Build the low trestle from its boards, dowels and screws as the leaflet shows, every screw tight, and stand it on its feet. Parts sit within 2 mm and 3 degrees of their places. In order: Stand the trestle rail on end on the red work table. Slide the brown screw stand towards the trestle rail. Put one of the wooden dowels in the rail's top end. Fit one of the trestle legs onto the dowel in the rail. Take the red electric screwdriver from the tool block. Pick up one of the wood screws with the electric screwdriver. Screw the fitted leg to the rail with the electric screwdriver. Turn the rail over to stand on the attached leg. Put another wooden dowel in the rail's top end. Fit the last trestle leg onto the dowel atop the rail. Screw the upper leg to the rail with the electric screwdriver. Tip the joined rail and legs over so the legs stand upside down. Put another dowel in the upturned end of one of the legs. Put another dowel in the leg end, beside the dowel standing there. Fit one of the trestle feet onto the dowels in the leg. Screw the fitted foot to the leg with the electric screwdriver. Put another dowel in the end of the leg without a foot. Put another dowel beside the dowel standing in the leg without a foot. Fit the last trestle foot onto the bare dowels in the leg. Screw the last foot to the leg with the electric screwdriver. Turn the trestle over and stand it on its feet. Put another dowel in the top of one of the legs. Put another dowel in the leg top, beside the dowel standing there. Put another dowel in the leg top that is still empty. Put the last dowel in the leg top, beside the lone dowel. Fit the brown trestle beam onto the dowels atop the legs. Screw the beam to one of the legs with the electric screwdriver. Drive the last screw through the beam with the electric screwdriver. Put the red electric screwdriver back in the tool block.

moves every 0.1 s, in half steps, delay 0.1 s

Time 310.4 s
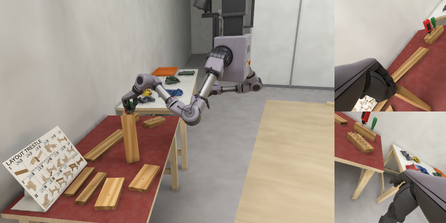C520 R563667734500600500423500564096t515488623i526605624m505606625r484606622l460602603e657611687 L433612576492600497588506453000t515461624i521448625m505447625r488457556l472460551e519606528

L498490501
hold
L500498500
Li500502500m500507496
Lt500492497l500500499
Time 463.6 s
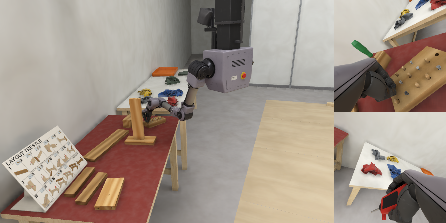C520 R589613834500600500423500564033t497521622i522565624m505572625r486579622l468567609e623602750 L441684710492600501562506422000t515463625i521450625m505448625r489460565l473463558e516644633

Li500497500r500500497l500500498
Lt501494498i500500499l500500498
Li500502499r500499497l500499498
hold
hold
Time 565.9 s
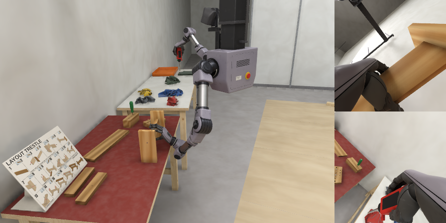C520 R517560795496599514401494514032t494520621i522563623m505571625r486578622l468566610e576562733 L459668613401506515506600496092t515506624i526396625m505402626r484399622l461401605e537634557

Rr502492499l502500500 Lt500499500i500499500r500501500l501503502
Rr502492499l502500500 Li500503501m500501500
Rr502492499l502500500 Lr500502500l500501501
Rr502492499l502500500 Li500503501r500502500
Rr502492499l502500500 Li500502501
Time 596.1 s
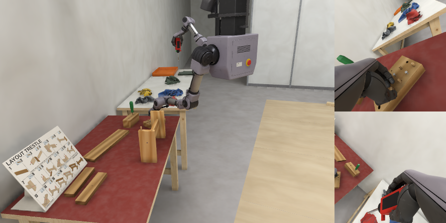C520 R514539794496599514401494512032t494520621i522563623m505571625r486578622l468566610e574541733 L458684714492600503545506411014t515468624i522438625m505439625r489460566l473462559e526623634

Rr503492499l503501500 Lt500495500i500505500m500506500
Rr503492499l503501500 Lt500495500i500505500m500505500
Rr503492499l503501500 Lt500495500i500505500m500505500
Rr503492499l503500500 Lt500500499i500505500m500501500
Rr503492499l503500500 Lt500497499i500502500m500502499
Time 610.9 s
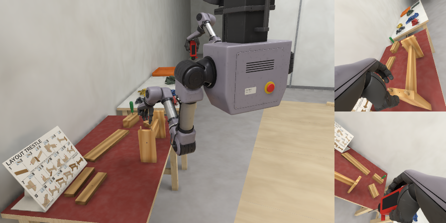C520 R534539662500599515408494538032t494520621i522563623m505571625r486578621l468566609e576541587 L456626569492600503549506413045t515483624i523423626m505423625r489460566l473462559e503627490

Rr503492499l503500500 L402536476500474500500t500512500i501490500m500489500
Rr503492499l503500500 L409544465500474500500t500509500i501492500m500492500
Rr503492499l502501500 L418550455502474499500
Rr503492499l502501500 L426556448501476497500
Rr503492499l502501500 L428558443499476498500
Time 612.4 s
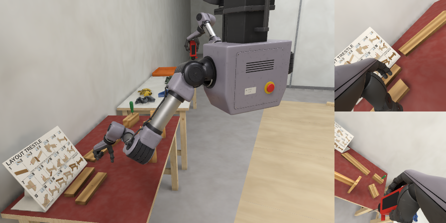C520 R534539662500599515408494538032t494520621i522563623m505571625r486578621l468566610e576541587 L397666528498600499592501461076t515499624i525408626m505408625r489460566l473462559e462607448

Rr503492499l502500500 L447550434499478498500
Rr503492499l502500500 L454544442499482498500
Rr503492499l502500500 L466532459502486499500
Rr503492499l502500500 L477522472502490499500
Rr503492499l502501500 L489510487
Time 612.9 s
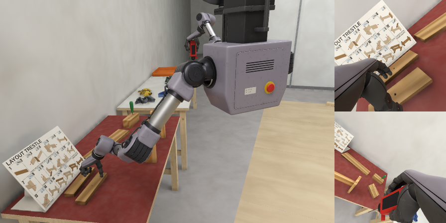C520 R534539662500599515408494538032t494520621i522563623m505571625r486578622l468565610e576541587 L385678512500600500597500477076t515499624i525408626m505408625r489460566l473462559e460605447

Rr503492499l502501500
Rr503492499l502500500
Rr503492499l503500500 L500500500
Rr503492499l503500500
Rr503492499l502500500
Rr503492499l502500500
Rr503492499l502500500
Rr503492499l502500500 Lm500501500
Rr503492498l502500500 L500514500t500497500i500503500m500503500
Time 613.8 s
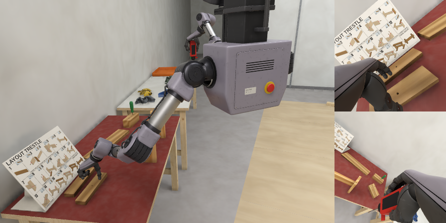C520 R534539662500599515408494538032t494520621i522563623m505571625r486578622l468565610e576541587 L383680510500600500598500479076t515499624i525408626m505408625r489460566l473462559e460605447

Rr503492498l502500500 L499534498499498503500t500491500m500504499
Rr503492499l502500500 L499552498t501500500i500499500m500501500
Rr503492499l502500500 L500558500t500501500i500501500
Rr503492499l502500500 L500548500t500502500m500500501
Rr503492499l502500500 L500532500m500501500
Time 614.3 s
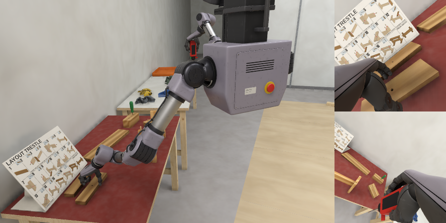C520 R534539662500599515408494538032t494520621i522563623m505571625r486578621l468565610e576541587 L383690510500600499598500480071t515496625i524410626m505410625r489460566l473462559e464611454

Rr503492499l502501500 L500516500
Rr503492499l502501500
Rr503492499l502500500
Rr503492499l502500500 Lm500501500
Rr503492499l502500500 Lt500496500i500503500m500504500
Rr503492499l502500500 Li500504500m500505500
Rr503492499l502500500 Lt500496500i500504500m500505500
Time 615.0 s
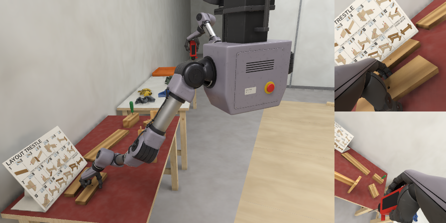C520 R534539662500599515408494538032t494520621i522563623m505571625r486578622l468566610e576541587 L383693510499600500598501480068t515495625i524412626m505412625r489460566l473462559e465613457

Rr503492499l502500500 Lt500496500i500504500m500505500
Rr503492499l502500500 Lt500496500i500505500m500505500
Rm501484494r503492499l502500500 Lt500496500m500505500
Rm501484494r503492499l502500500 Lt500496500i500505500m500500499
Rm501484494r503492498l502500500 L501502502t500496500i500505500m500499500
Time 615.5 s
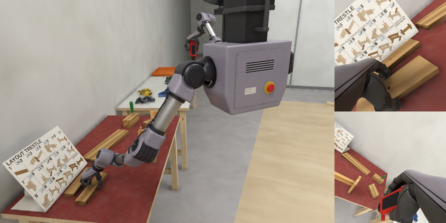C520 R534539662500599515408494538032t494520621i522563623m505571625r486578622l468566610e576541587 L383693510499600500598501480054t515489625i524419626m505420626r489460566l473462559e465613457

Rm501484494r503492498l502500499 Lt500498500i500501500m500502500
Rm501484494r503492499l502500499 Lt501479497i499510499m500512498r500500499l500500499
Rm501484494r503492499l502501500 L500500500t503461489i499519496m500520494r500500497l500500497
Rm501484494r503492499l502501500 Lt505451483i498525494m500524492
Rm501484494r503492499l502500500 Lt505453483r500500497l500500498
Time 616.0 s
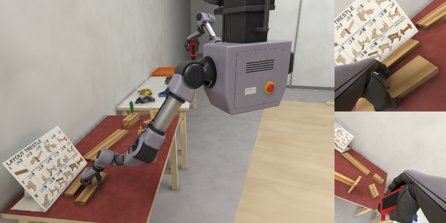C520 R534539662500599515408494538032t494520621i522563623m505571625r486578621l468566609e576541587 L383693510499600500598501480050t515486624i523421625m505421625r489460564l473462557e465613457

Rm501484494r503492499l502500500 Lt505451482i498527494m500526492r500500497l500500498
Rm501484494r503492499l502500500 Ll500500498
Rm501484494r503492499l502500500 Lr500500497l500500498
Rm501484494r503492499l502500500
Rm501484494r503492499l502500500 Lt506451481i498526493r500499497l500499498
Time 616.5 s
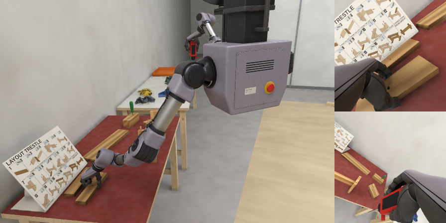C520 R534539662500599515408494538032t494520621i522563623m505571625r486578622l468565609e576541587 L383693510499600500598500480049t514486625i523422626m505421625r489460559l473462554e465613457

Rm501484494r503492499l502500500
Rm501484494r503492499l502500500 L497500499
Rm501484494r503492498l502501500 Lr500499499l500499499
Rm501484494r503492498l502501500
Rm501484494r503492499l502501500
Rm501484494r503492499l502500500 Lr500499499l500499499
Rm501484494r503492499l502500500 L500494500
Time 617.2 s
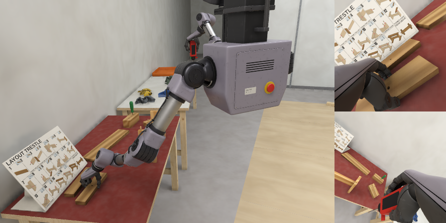C520 R534539662500599515408494538032t494520621i522563623m505571625r486578621l468566609e576541587 L383693510499600500598500480049t515486625i523422625m505421625r488458556l472461552e465613457

Rm501484494r504492499l502500500 L500474500
Rm501484494r504492499l502500500 L501448502500502500500
Rm501484494r504492499l502500500 L506420511500508500500
Rm501484494r504492499l502500500 L516410522499516498500
Rm501484494r504492499l502500500 L532418535496526495500
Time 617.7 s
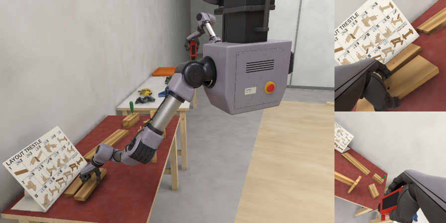C520 R534539662500599515408494538032t494520621i522563623m505571625r486578622l468565609e576541587 L383684510499600499598501478049t515486625i523422625m505421625r488457555l472460551e462608450

Rm501484494r504492499l502500500 L544432546494534494500
Rm501484494r504492498l502500500 L551438552494538494500
Rm501484494r504492498l502501500 L551436552494538494500
Rm501484494r504492499l502501500 L550436550494538494500
Rm501484494r504492499l502500500 L552434549494538494500
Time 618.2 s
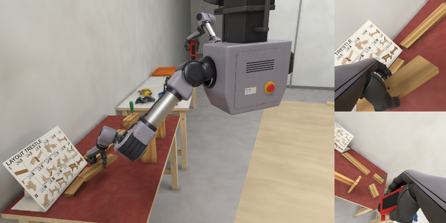C520 R534539662500599515408494538032t494520621i522563623m505571625r486578621l468565610e576541587 L394666521502600495588496452049t515486625i523422625m505421625r488457555l472460551e455598442

Rm501484494r504492499l502500500 L552436549494540494500
Rm501484494r504492499l502500500 L552436549494538494500
Rm501484494r504492499l502500500 L552434549495538493500
Rm501484494r504492499l502500500 L554432549495540493500
Rm501484494r504492499l502500500 L552434545496538495500
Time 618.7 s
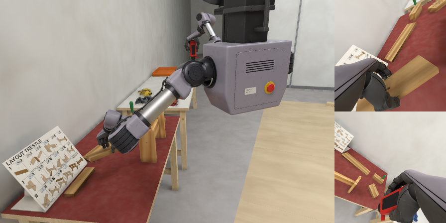C520 R534539662500599515408494538032t494520621i522563623m505571625r486578622l468565610e576541587 L408650533503599488566489426049t515486625i523422625m505421625r488457555l472460551e448591442

Rm501484494r504492498l502500500 L555434546498538494500
Rm501484494r504492498l502500500 L557434547498540494500
Rm501484494r504492499l502500500 L557436547501538496500
Rm501484494r504492499l502501500 L563440550503538497500
Rm501484494r504492499l502501500 L568446552507538495500
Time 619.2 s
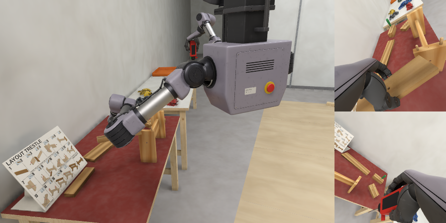C520 R534539662500599515408494538032t494520621i522563623m505571625r486578621l468565610e576541587 L422633544502599485537485408049t515486625i523422625m505421625r488457555l472460551e444589448

Rm501484494r504492499l502501500 L572454559509538497500
Rm501484494r504492499l502500500 L575466562512536498500
Rm501484494r504492499l502500500 L581482565513536500500
Rm501484494r504492499l502500500 L580498563513534500500
Rm501484494r504492498l502500500 L569512556511528500500
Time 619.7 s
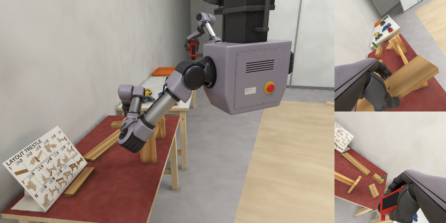C520 R534539662500599515408494538032t494520621i522563623m505571625r486578622l468566610e576541587 L441623560500600493504493400049t515486625i523422625m505421625r488457555l472460551e455606466

Rm501484494r504492498l502500500 L557520545508522499500
Rm501484494r504492499l502500500 L541518530506516500500t507451481m500526491
Rm501484494r504492499l502500500 L523512517504510501500
Rm501484494r504492499l502500500 L509504507
Rm501484494r504492499l502500500
